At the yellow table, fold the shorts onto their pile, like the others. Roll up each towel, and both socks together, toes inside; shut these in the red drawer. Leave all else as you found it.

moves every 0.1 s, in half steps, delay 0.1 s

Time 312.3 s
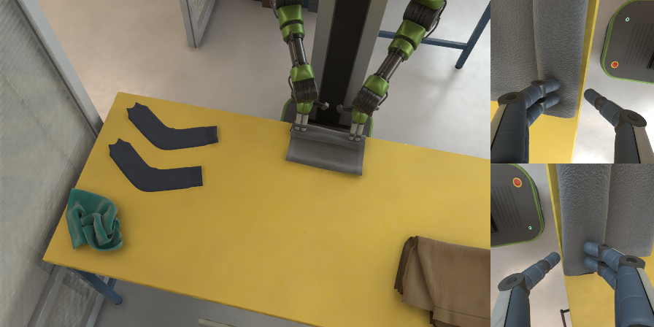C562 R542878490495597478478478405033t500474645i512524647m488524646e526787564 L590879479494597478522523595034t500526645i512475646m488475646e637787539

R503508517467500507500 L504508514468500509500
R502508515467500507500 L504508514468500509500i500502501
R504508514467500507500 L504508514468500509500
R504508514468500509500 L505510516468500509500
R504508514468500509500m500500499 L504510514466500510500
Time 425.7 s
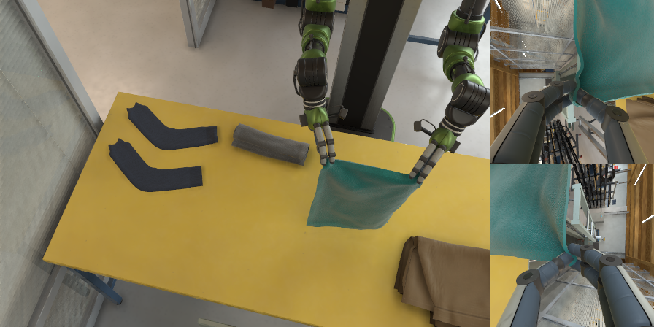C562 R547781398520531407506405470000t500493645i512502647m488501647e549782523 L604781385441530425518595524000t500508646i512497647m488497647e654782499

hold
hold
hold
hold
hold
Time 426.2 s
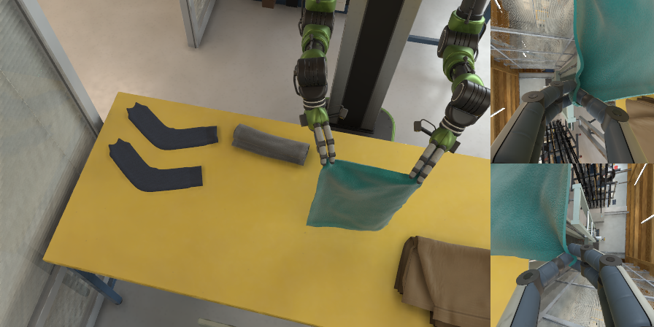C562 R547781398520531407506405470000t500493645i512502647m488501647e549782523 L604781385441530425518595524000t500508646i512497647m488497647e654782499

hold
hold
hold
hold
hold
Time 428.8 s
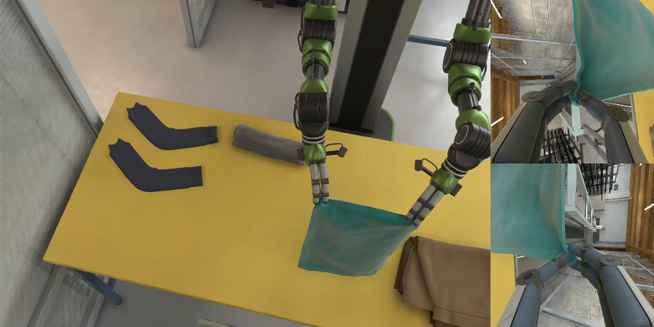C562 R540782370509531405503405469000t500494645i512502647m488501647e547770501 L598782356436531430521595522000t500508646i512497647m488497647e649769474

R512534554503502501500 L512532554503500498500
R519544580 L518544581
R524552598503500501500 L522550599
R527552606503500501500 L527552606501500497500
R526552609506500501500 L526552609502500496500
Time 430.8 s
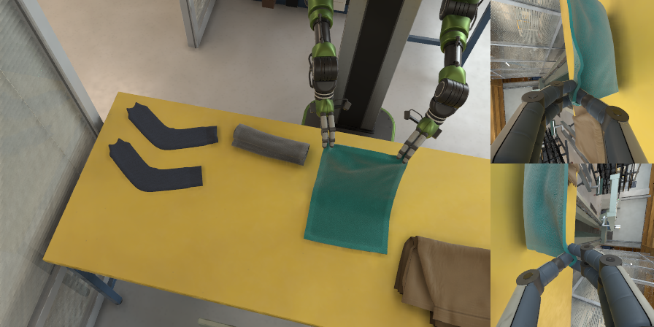C562 R556831441507542409504409458000t500494645i512502647m488501647e554785569 L615831428438542433529591531000t500508646i512497647m488497647e665786542

R514570564504500500500 L517568565502500499500
R515568566 L517568565503500498500
R515566566503500501500 L517568565
R516566568503500501500 L515566566503500498500
R515566566503500501500 L516566568
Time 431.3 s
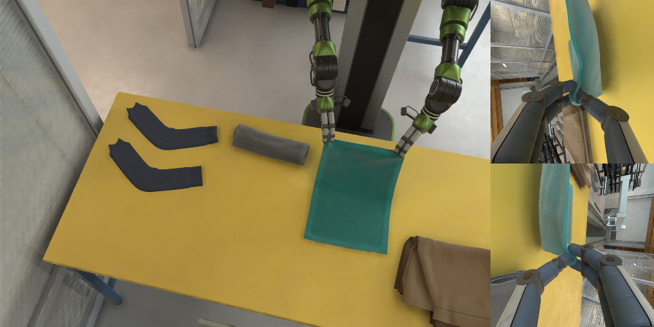C562 R559846454507544410504410456000t500494645i512502647m488501647e553783579 L618846441439544434530590532000t500508646i512497647m488497647e668784552

R515566566503500501500 L516566568502500496500
R515568566504498500500 L517566565502500496500
R517566565 L517566565
R516564563503500501500 L516564563
R515560561503500501500 L515562561502500499500
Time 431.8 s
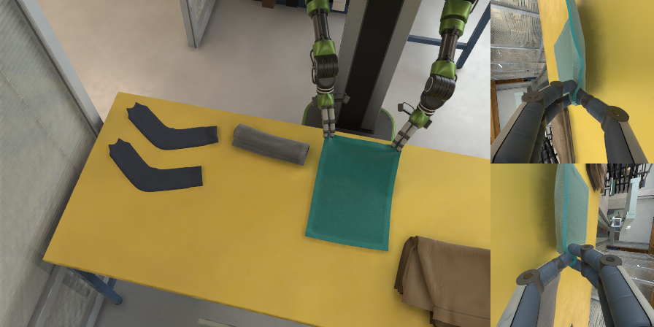C562 R562860468508546411504411454000t500494645i512502647m488501647e551781586 L621860454440546435532589533000t500508646i512497647m488497647e670781559

R515556557 L515556557
R513554555 L513552555503500498500
R513548551 L514548553
R511542547 L512542549
R510536543 L512538545
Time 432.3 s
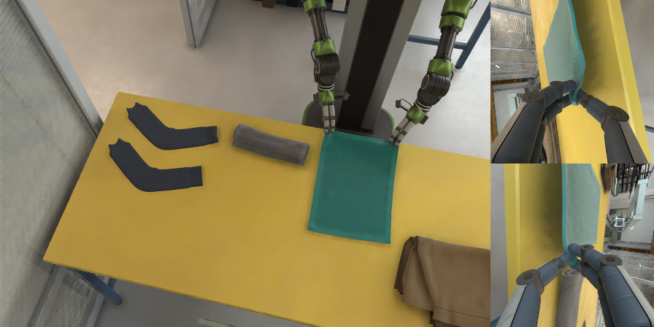C562 R565872481507547412504412454000t500494645i512502647m488501647e545779589 L624872467440547436532588535000t500508646i512497647m488497647e672779564

R509534541 L511534540
R509532537 L510530534
R509528532 L507526531
R507522526 L507524526
R505518523 L505520523
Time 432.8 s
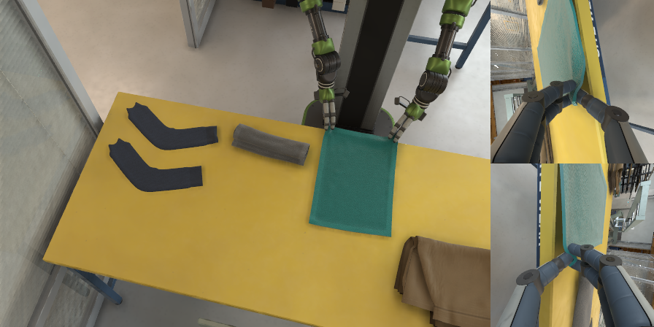C562 R567878488507546412504411454000t500494645i512502647m488501647e541779588 L626878474440548436533588535000t500508646i512497647m488497647e674779565

R503514517 L503514517
R503510512 L503508512
hold
hold
hold
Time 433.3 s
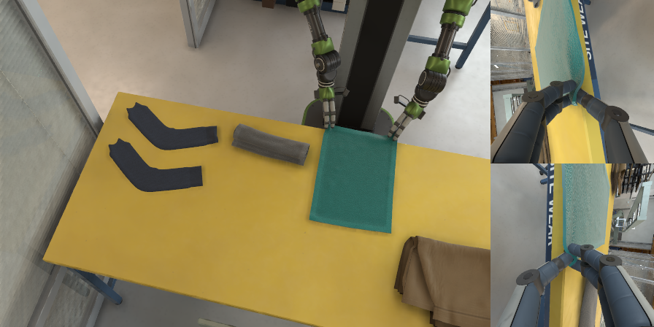C562 R567881491508547412504412454000t500494645i512502647m488501647e538779588 L626880477440548436533588535000t500508646i512497647m488497647e674778565

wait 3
L501502497
R501500497
hold
hold
R500500500
hold
hold
Rt500518490i500486492m500486492 L500500500498500501500t500481489i500514492m500515491
Rt500505496i500499497m500499497 Lt500494495i500502497m500502496
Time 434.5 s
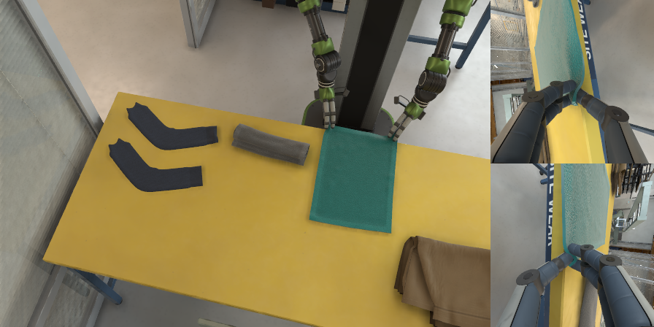C562 R567881490508547412504412454000t500494645i512502647m488502647e538779587 L626881477440548436533588535000t500508646i512497647m488497647e674779565

Rt500490499i500513499m500514499 Lt500509499i500487500m500488499
Rt500484501i500518500m500518500 Lt500514501i500483501m500483500
Rt500483501i500517500m500519500 Lt500516501i500482501m500483500
Rt500490501i500510501m500511501 Lt500509501i500490500m500490500
Rt500497500i500504500m500504500 Lt500503500i500496500m500496500
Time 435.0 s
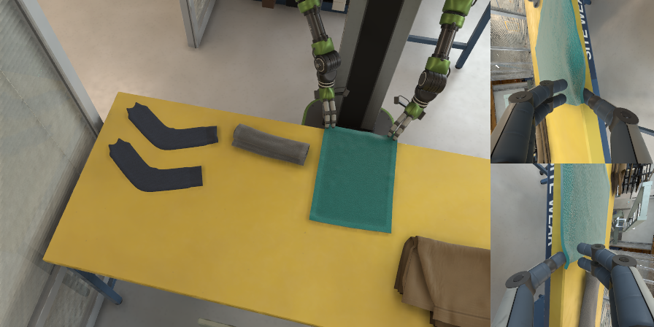C562 R567881490508547412505412454020t500480645i512518646m488517646e538779587 L626881477440547435532588534020t500520645i512482647m488482646e674779565

hold
Ri500499500 Lt500499500i500501500
hold
R500500500500502500500 L498500501500498500500m500501500
R503502501500504500500 L498500501500496500500
R504502500502506499500 L497502502502490499500
R507504500502510499500 L495504503502484499500
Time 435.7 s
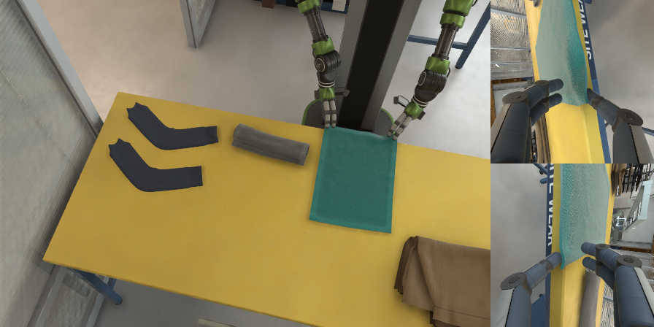C562 R567881490507547412504412453027t500477645i512521646m488521646e538779587 L626881477441547435532588535026t500522645i512479647m488479646e675778565

R509504499503512501500 L493506504502480499500
R512506500503514501500 L492506505502476499500
R513506499503516501500 L492506505500474500500
R513506499502518499500 L489506505500472500500
R514506500502518499500 L490506504501470502500
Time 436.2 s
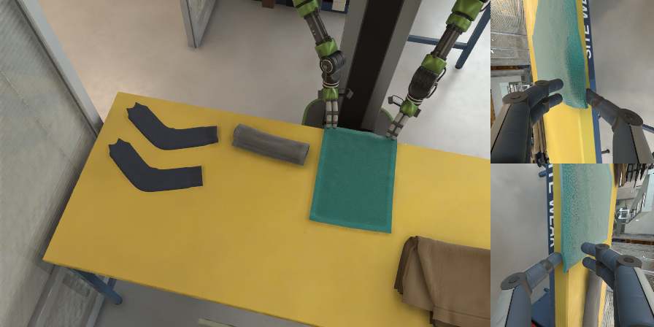C562 R569882490499548412500412452026t500477645i512521646m488521646e534780582 L625882478451548428528588540026t500522645i512479647m488479646e685779559

R514506500502518499500 L490506504501470502500
R513506499503516501500 L492506505503470501500
R513506499503516501500 L490504506502470499500
R513506501502516499500 L490504504502470499500
R513504501500516500500 L490504504500472500500
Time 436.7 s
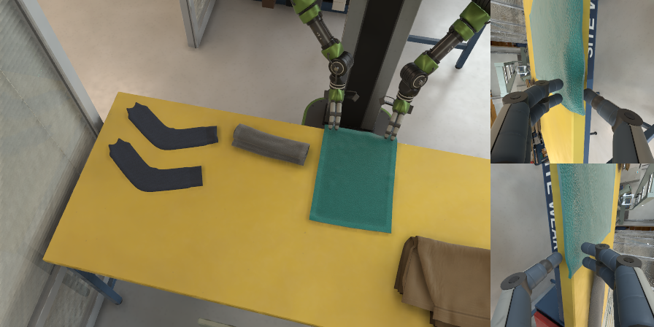C562 R572883490488549414494413451026t500477645i512521646m488521646e533782575 L623883478466549420519587545026t500522645i512479647m488479646e692780546

R510504501500514500500 L493506504500478500500
R507504500500510500500 L493504504500482500500
R506502499502506499500
hold
hold
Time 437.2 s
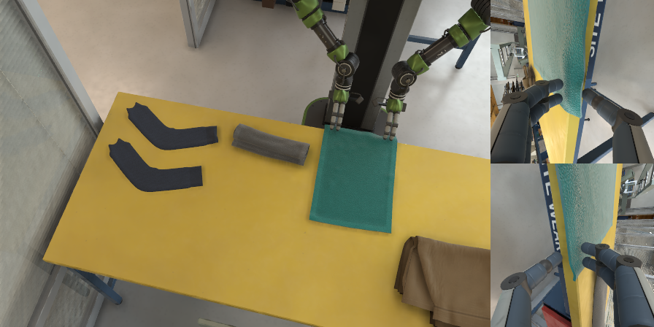C562 R574884490481550416489413451026t500477645i512521646m488521646e534783570 L622884479480549415512587548026t500522645i512479647m488479646e690782539

hold
R500498500t500504500i500496500m500497500 L500498500t500496500i500504500m500504500
R499496498i500495500m500496500 Lt500495500i500505500
R499496498t500504500i500495500 L501496497502498499500t500495500i500505500m500504500
R499496498t500504500i500495500m500496500 L501496497t500495500i500505500m500504500
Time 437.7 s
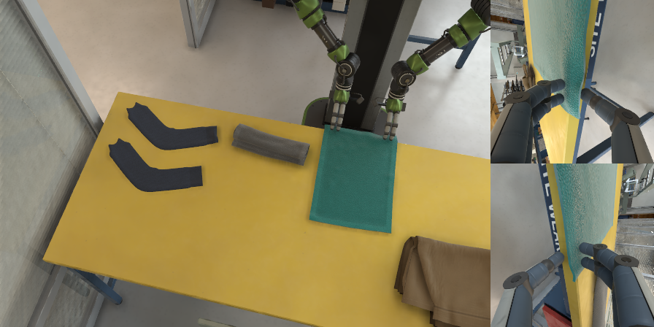C562 R574884490481550416489414451020t500480645i512517647m488519646e534783570 L622884479480549415511587548019t500518645i512483647m488482646e690782539

R499496498t500504500i500495500m500496500 L501494497t500495500i500505500m500504500
R499494498t500504500i500495500m500496500 L499494498t500495500i500505500m500504500
R501494497t500504500i500495500m500496500 L498494497t500495500i500505500m500505500
R501494497t500504500i500495500m500496500 Lt500495500i500505500
R501496497t500504500i500495500m500496500 L501496497t500495500i500505500m500505500
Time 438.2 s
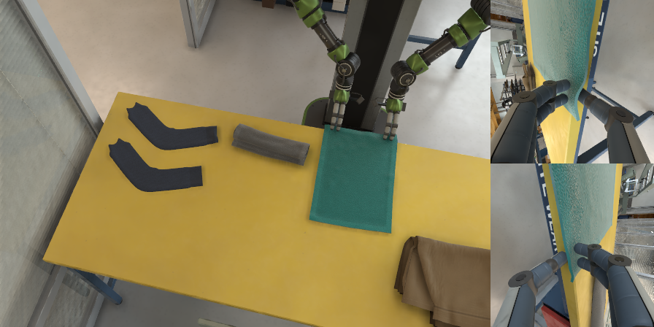C562 R574883489480550416489414451008t500486645i512510647m488513646e534783571 L622883478481550416511587549006t500511645i512489647m488488646e690782539

R499496498t500504500i500495500m500496500 L501496497t500495500i500505500m500505500
R499496498t500504500i500495500m500496500 Lt500494500i500506500m500505500
Rt500504500i500495500m500496500 L500498500t500493499i500507499m500506500
Rt500505500i500494499m500496500 Lt500498499i500506499m500506500
R500500500t500506500i500494499m500495500 Li500504498m500508499
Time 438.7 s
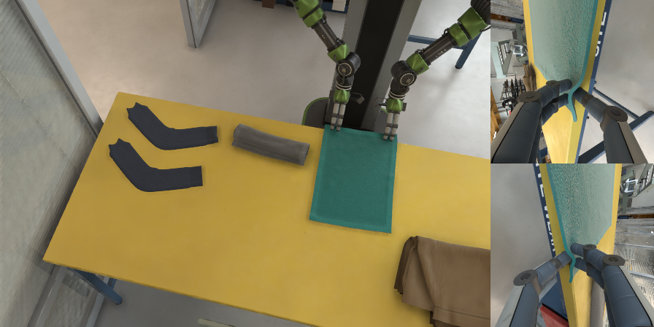C562 R574882489481550416489414451000t500490646i512506648m488508646e534783571 L622882478481550415511587549000t500509647i512491649m488492648e690782540

Rt500502499m500495500 Lt500494498i500506498m500504498
Ri500496499m500494500 Lt500487495i500510496m500507496
Rt500504498i500495498m500496499 L500500500t500481492i500514494m500511494
Rt500511496i500491496m500495497 Lt500479489i500517492m500515493
Rt500517493i500487494m500491495 Lm500515493
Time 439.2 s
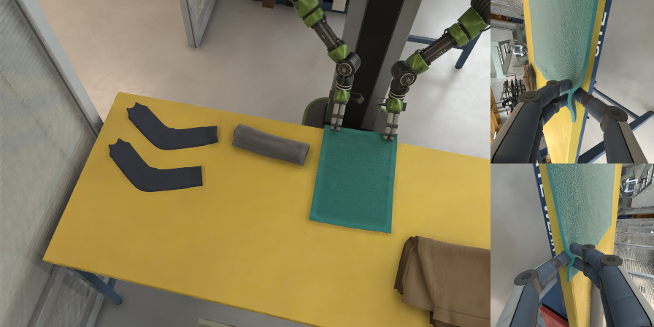C562 R574882489481550416489414451000t500491646i512505648m488506647e534783571 L622882478481550415511587549000t500508647i512492648m488493647e690782540

Rt500520490i500484492m500487493
hold
R499500498503502501500t500516492i500486493m500489495 L499500498504500500500
R499496498507502500500t500515493m500490495 L499496498509500499500
R498494497515500498500t500513494i500488494m500491496 L501494497517500497500t500482491i500516493m500513494
R497490495523500495500t500509496i500491496m500494497 L500490496525500494500t500486494i500513495m500510496
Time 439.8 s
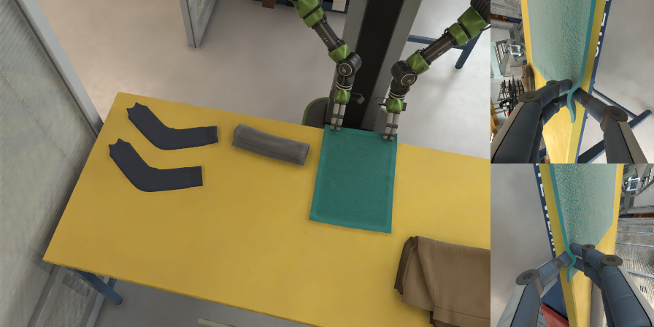C562 R573882489480552417488415449000t500492646i512505648m488505647e535783571 L622882478481552417511585551000t500508647i512492648m488493647e690782541

R497488492531500493500t500508497i500492497m500495498 L499488494531500493500t500490496i500509496m500507497
R499486491534500490500 L499486494535500492500
R498484489537500491500 L497486492537500491500t500489495i500510496
R499484487537500491500 L496486490537502491500t500488495m500508497
R498486485537500491500i500492496 L495486489537502491500t500487494i500511495m500509496
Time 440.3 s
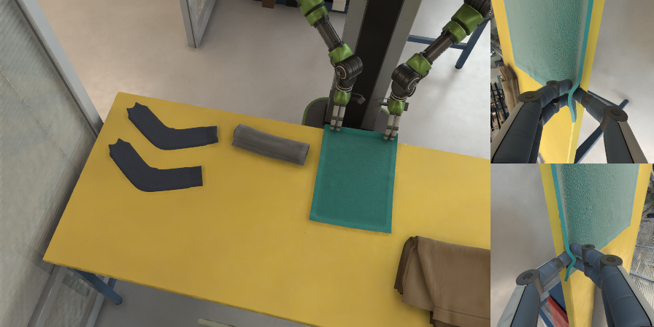C562 R573880488483571431484429431000t500492646i512505648m488506647e539783575 L622880477484571431516570569000t500508647i512492648m488493648e686782546

R498488485537500491500t500509496i500491496m500494497 L494486487537500491500i500512495m500510496
R497488483539500490500t500510496m500493497 L496488486539500490500t500486493
R497488483539500490500t500511495i500490495 L495488484539500490500t500485493i500513495m500511495
R496490482539500490500t500512495i500489495m500492497 L497490483539500490500t500484492i500513494m500512495
R496494482537500491500t500513494m500491496 L497494483539500490500t500483492i500514494
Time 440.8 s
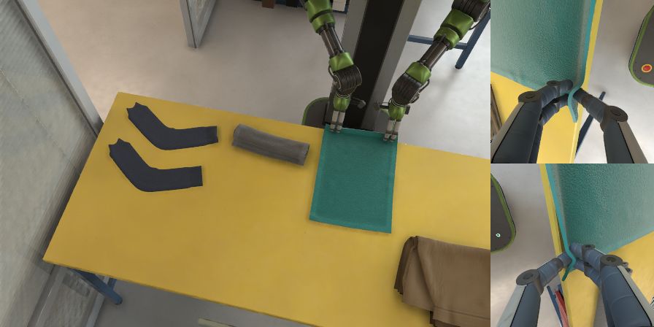C562 R573878485488588453480452415000t500492646i512505648m488506647e547785570 L621878474489588453520548585000t500508647i512492648m488493647e676784545

R494496480539502490500i500488494 L497496483539500490500m500513494
R494498480540502492500t500514493i500487494m500490495 L496496482540500489500t500482491i500515494
R494498480541502491500t500515492 L496498482540500489500t500481490i500516493m500514493
R494498480540500492500t500516492i500486493m500489495 L496498482540500489500t500480490
R494496480537500491500m500488495 L497498483537500491500
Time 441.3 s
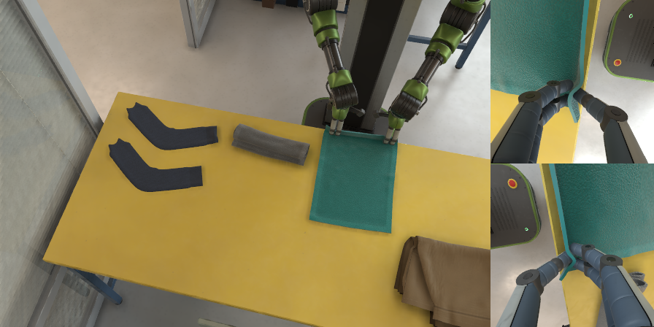C562 R572878481494598480478479405000t500492646i512505648m488505647e553787556 L620878471495598480522520595000t500508647i512493648m488494647e665787533

R494496483532500491500t500517491i500485492m500488494 L497498483532500491500
R494500483528500492500t500518491i500484492m500487494 L496500486529500494500
R495502484526500493500 L496502486526500493500
R496504486523500495500 L497504488522500493500
R496504486521500496500 L497504488520500494500
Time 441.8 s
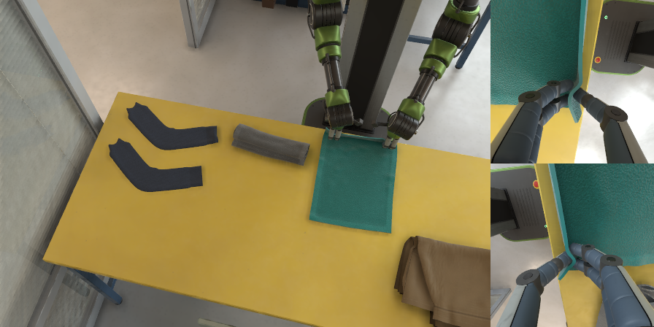C562 R571878477500600502477502403000t500493646i512504648m488505646e556785538 L619878468500600503523497597000t500508647i512493647m488494647e655786518

R497504488517500497500 L499504491516500495500m500514494
R499504491511500498500 L499504494512500497500
R500502496506500499500 L501502497
L500500500
hold
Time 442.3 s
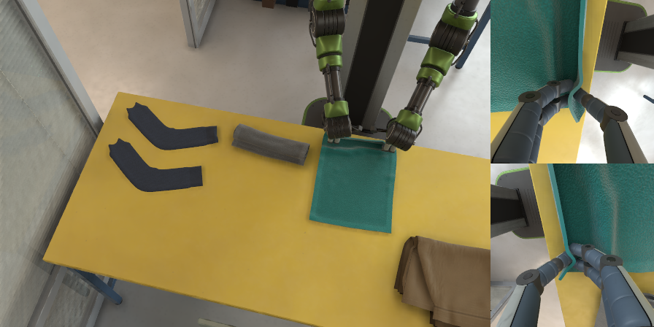C562 R570879475502599512477512403000t500493646i512504648m488505646e557783526 L619879466502599513523487597000t500508647i512493647m488494647e650784509

hold
hold
hold
Rt500515492i500488493m500490495 Lt500483491i500513494m500511495
Rt500501497i500501497m500502498 Lt500497496i500501498m500499498
Rt500487499i500515499m500515500 Lt500512498i500487499m500486499
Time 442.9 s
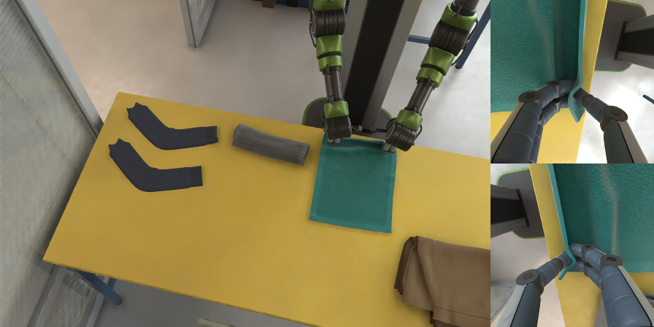C562 R570879475502599512477512403000t500493646i512505647m488505646e557783526 L619879466502599513523487597000t500509647i512493647m488494647e650784508

Rt500481501i500520500m500519501 Lt500517499i500482500m500481500
Rt500481501i500520500m500518501 Lt500518500i500481500m500482501
Rt500490500i500511500m500510500 Lt500510500i500490500m500490500
Rt500497500i500504500m500504500 Lt500503500m500497500
hold
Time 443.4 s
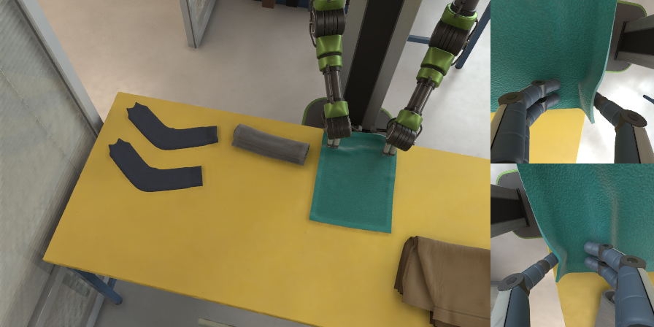C562 R570879475502599512477512403035t500473645i512525646m488525646e557783526 L619879466502599513523487597035t500527645i512475646m488475646e650784508

hold
L500500500
R500498500
L499498498
R499498498 L499498498497498499500
R499500498497500499500 L499498498
R498500497 L499500498
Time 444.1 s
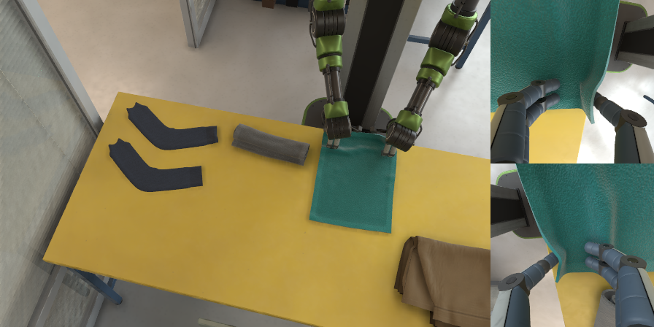C562 R570879475502599512477512403035t500474646i512525647m488526647e557783526 L619879466503599512522488597035t500526645i512475646m488475646e650784508

R498500497 L499500498497500499500
R498498497 L500498496
R500498496497500499500 L500498496
R497498492 L497498492496500500500
R497498488496500500500 L497500488494500501500
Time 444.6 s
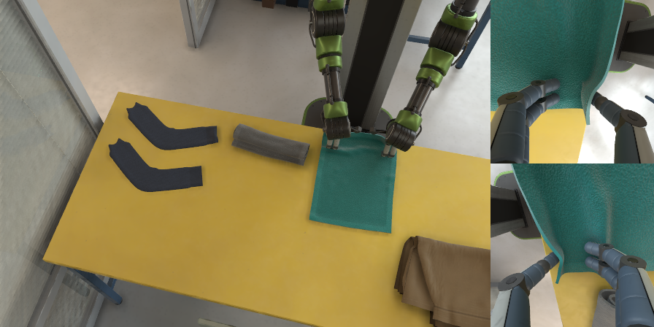C562 R570879474503599510477511403035t500474646i512525647m488526647e557783526 L619879465503599511522489597035t500526645i512475646m488475646e650784508

R496498482494500501500 L497500483492500503500
R494500480492500503500 L496498479492500503500
R494500480490500504500 L494498480492500503500
R495500484492500503500 L497498483492500503500
R497498488492500503500 L498498489494500501500
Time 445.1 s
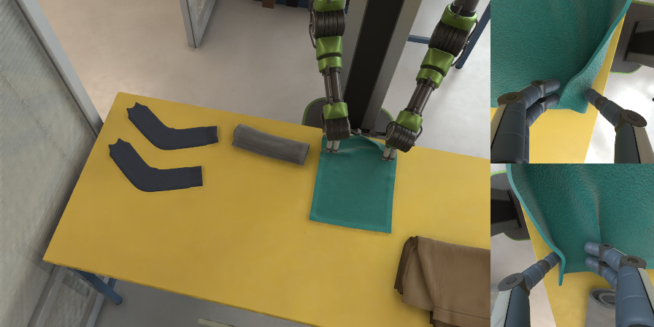C562 R569879470501600506477506403035t500474646i512525647m488526647e557782525 L618879461501600506522494597035t500526645i512475646m488475646e650784507

L500498496496500500500
R500496500496500500500 L500496500496500500500
R501494502 L499494503
R500492504 L500492504
R500490504498500501500 L500490504498500501500
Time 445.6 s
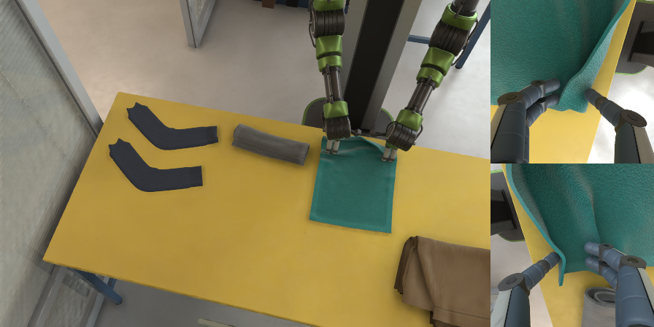C562 R569878468501600502477502403035t500474646i512525647m488526647e557783526 L618878459501600502522498597035t500526645i512475646m488475646e650784508

R501490506 L500490504
R501488506498500501500 L500490504498500501500
R501488506497500499500 L501490506497500499500
R501488506496500500500 L501488506
R503488508 L503488508496500500500
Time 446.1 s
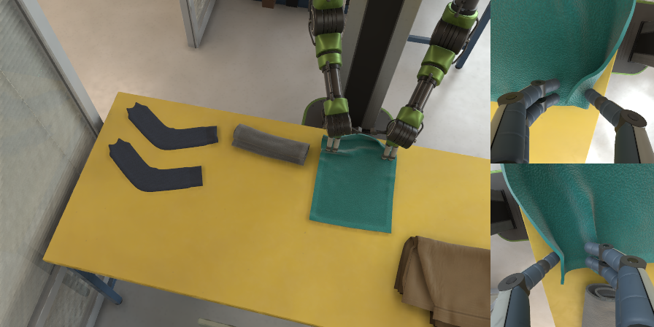C562 R569876469500600501477501403035t500474646i512525647m488526647e557783529 L618877460501600501522499598035t500526645i512475646m488475646e651784510

R502490511497500502500m500499500 L501488509
R504490514494500501500 L503490512494500501500
R504490518492500503500 L503490517492500503500
R506490525489500502500 L506490520490500504500
R507490531489500502500 L506490525489500502500
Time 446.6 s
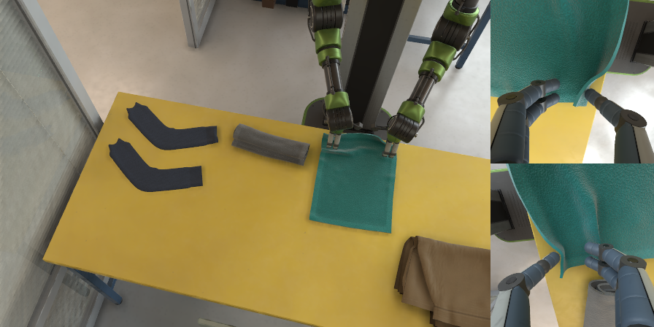C562 R569874471499600497477497403034t500474646i512525647m488525647e556785534 L618874462500600497522503597035t500526645i512475646m488475646e654785515

R508490535488500503500 L507490526488500503500
R509490537488500503500 L507490531488500503500
R508490535488500503500 L506492529488500503500
R508492528489500502500 L505492523489500502500
R506496520 L504494514492500503500
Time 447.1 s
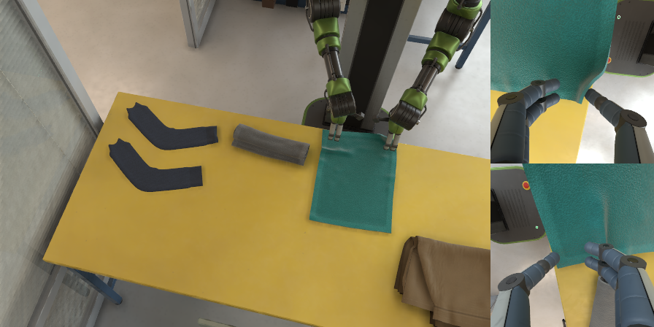C562 R571872479497599488477487403034t500474646i512525647m488525647e555787549 L619872468498599488522512597035t500526645i512475646m488475646e660787526

hold
hold
L501500502
hold
hold
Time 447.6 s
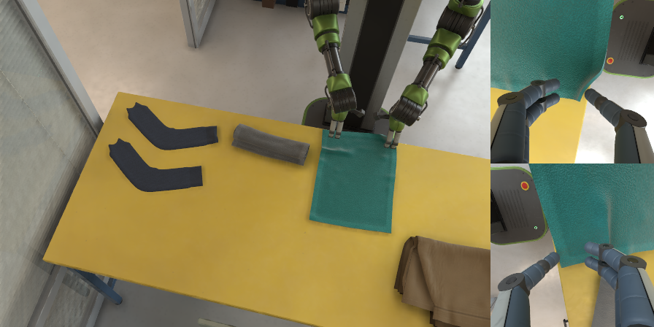C562 R571872480497599487477486404034t500474646i512525647m488525647e554787551 L619872468497599486522514597035t500526645i512475646m488475646e661787528

hold
hold
R499498503 L500498504
hold
hold
hold
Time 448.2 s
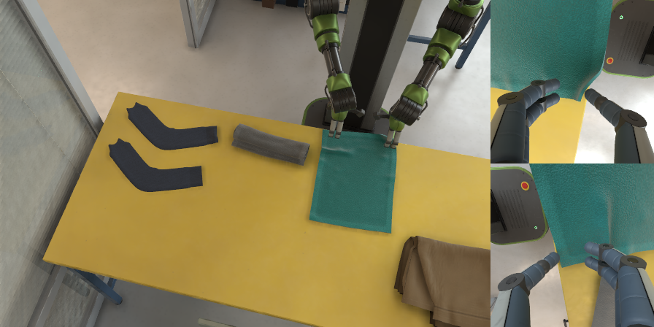C562 R571872480497599487477486404034t500474646i512525647m488525647e554787551 L620872469497599486522514597035t500526645i512475646m488475646e661787528

R503500508497500502500 L501500509498500501500
R504500514494500501500 L503500517496500500500
R507502522490500504500 L505502527492500503500
R507502526486500504500 L509502532488502503500
R507504526486500504500 L510504534486502504500
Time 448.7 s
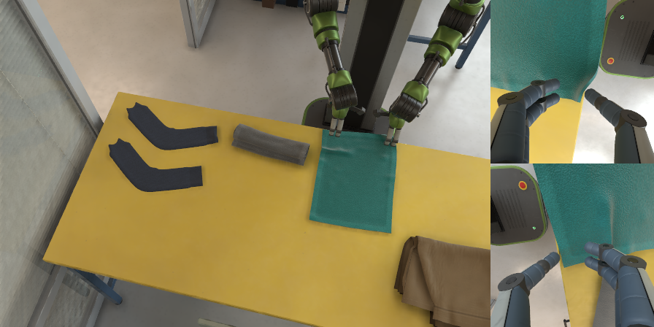C562 R572873482495598482478482404034t500474646i512525647m488525647e553787556 L620872472496598483522518596035t500526645i512475646m488475646e664787533

R507504522483500503500 L507504531486502504500
R505506516483500503500 L506506525486500504500
R503508512484500505500 L506510520484500505500
R502512511484498505500 L506512520483500503500
R501514509486500504500 L504514518483500503500
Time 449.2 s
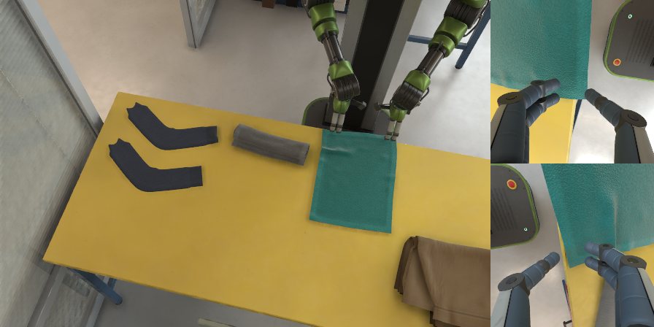C562 R573874485493595471479470407034t500474646i512525647m488525647e551786563 L621874477493596472522529593035t500526645i512475646m488475646e670786540

R503516508485500502500 L503516517483500503500
R501518506485500502500 L503518512484500505500
R501518506485500502500 L504518510486500504500
R500514504489500502500 L501514506488500503500
R500508504494500501500
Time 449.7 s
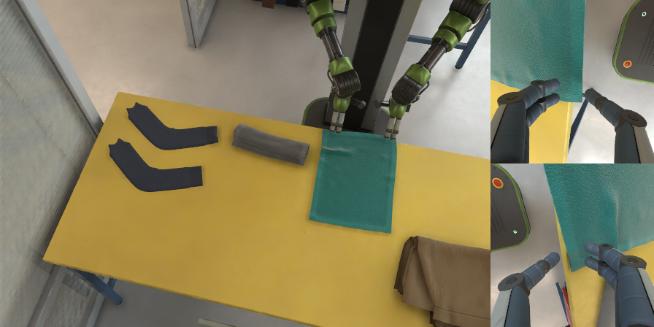C562 R573877486491592462479461410034t500474646i512525647m488525647e550786567 L622877479491592463521538590035t500526645i512475646m488475646e674785543

hold
hold
R500500500
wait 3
R500504500 L501504502
R499508498 L502508503
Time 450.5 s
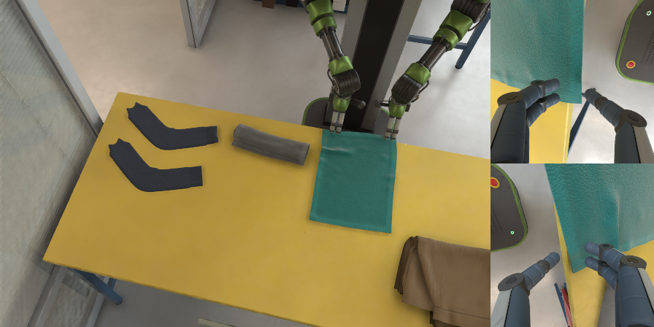C562 R573878486491591460479459411034t500474646i512525647m488525647e549786568 L622878479491591460521541589035t500526645i512475646m488475646e675784544

R499512498 L501512506
R499514498 L501514506
R499514498 L501516506501500502500
R499514498 L501516506
R500514496 L501514506
